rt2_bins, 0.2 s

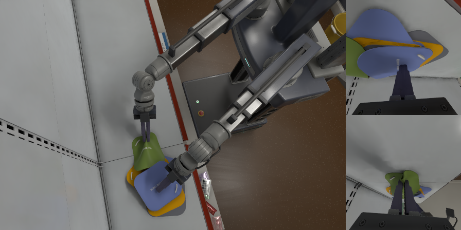R 651 300 1006, 14 66 -74, -98 21 0, 4. L 644 496 1011, 62 33 -71, -48 88 0, 0. Camera 654 495 1897, -14 -28 -95, -97 25 6

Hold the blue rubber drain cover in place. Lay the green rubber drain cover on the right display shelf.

0 130 102 130 131 127 120 255 129 129 128 127 130 128 255
